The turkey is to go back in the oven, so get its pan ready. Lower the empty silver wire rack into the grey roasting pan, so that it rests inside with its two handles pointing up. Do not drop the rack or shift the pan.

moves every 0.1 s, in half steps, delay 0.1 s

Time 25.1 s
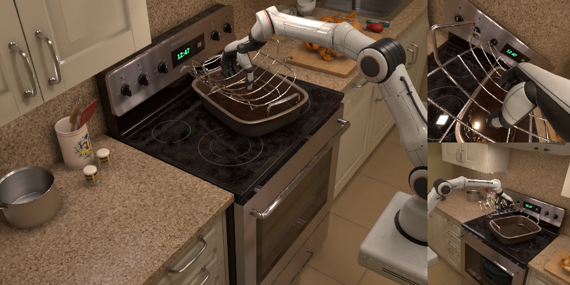C536 R507727659499600499437500577089t522509677i530620678m506619678r483618673l460617655e600663557

R539494599502506501500
R538494592504506502500
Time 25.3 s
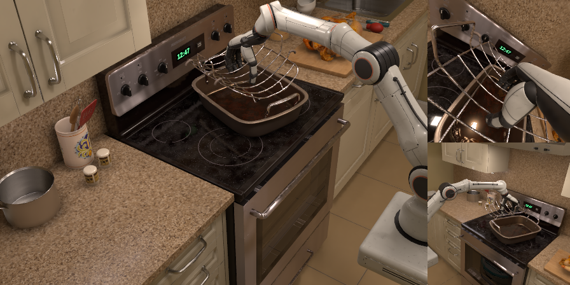C536 R512727673499600499439500579089t522509677i530620678m506619678r483618673l460617655e598669565

R531500578
R524508561502502501500l501500500
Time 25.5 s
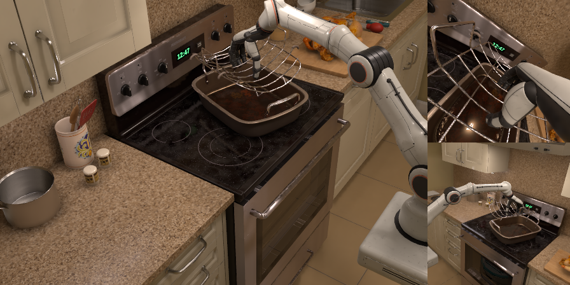C536 R515728681498600500439499580089t522509677i530620678m506619678r483618673l460617655e598676571

R516516537
R509516518
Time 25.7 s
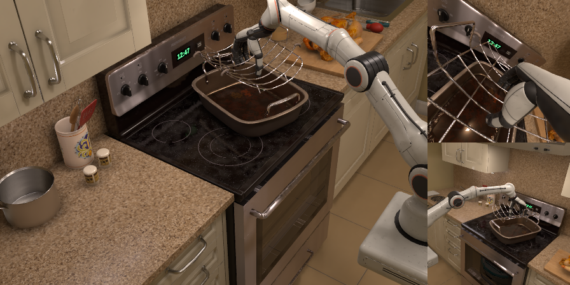C536 R516731685498600499440500580089t522509677i530620678m506619678r483618673l460617655e597681575

R505506504
hold
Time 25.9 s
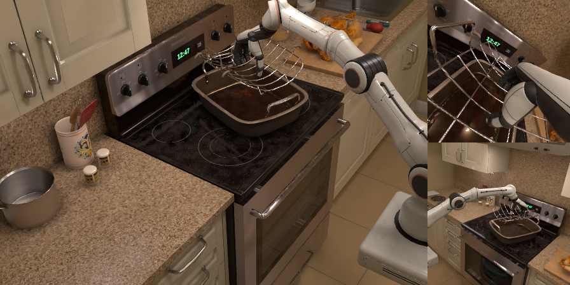C536 R517732685498600500440499580089t522509677i530620678m506619678r483618673l460617655e597681575

hold
hold
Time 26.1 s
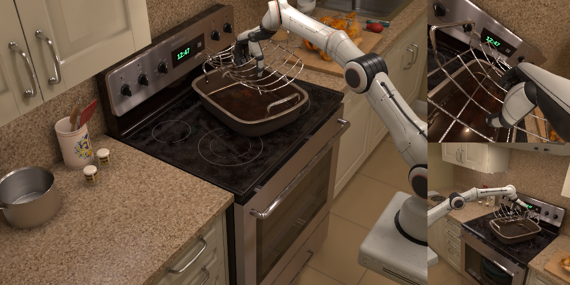C536 R517732685498600500440499580089t522509677i530620678m506619678r483618673l460617655e597681575

hold
R500494496
R499494493
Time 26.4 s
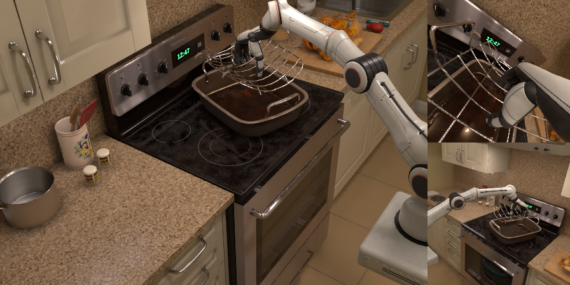C536 R517732685498600500440499580089t522509677i530620678m506619678r483618673l460617655e597681575

hold
hold
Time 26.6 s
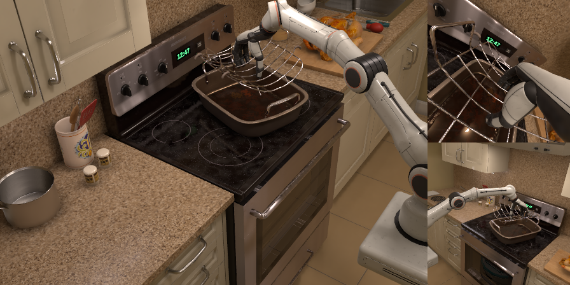C536 R516732685498600500440499580089t522509677i530620678m506619678r483618673l460617655e597680575

hold
R503510499
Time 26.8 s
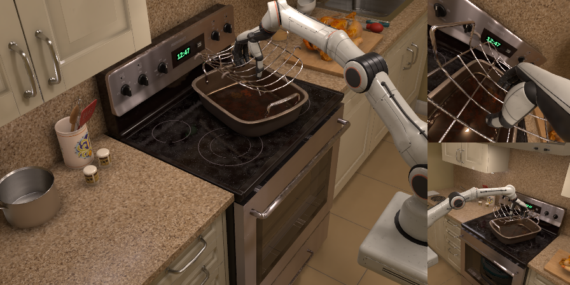C536 R516732685498600500440499580089t522509676i530620678m506619678r483618673l460617655e597680575

R502528501
R502546501501500503500
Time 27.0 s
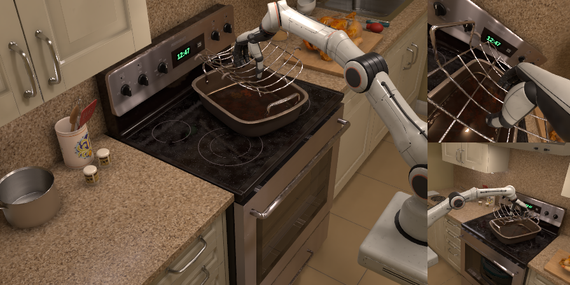C536 R516736685498600500440499580089t522509676i530620678m506619678r483618673l460617655e597681575

R502552501
R504558497
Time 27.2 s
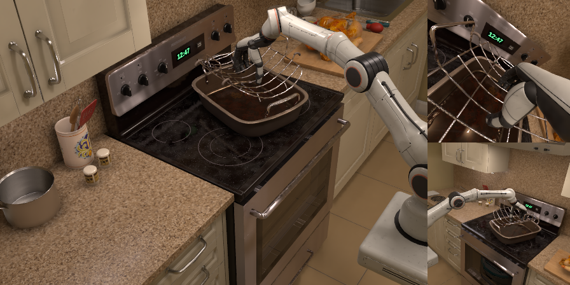C536 R516742686497600500440498580089t522509676i530620678m506619678r483618673l461617655e598680574

R502564496
R502564496
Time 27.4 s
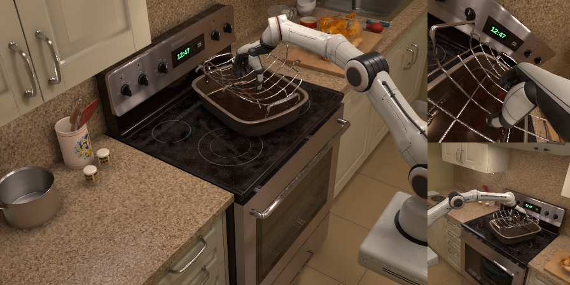C536 R516750685497600500440498580089t522509676i530620678m506619678r483618673l461617655e598680575

R501562498
R501554498
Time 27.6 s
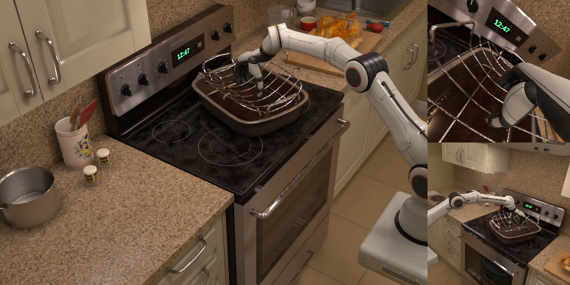C536 R516758686497600500440498580089t522509676i530620678m506619678r483618673l461617655e598681575

R502544496
R502536496
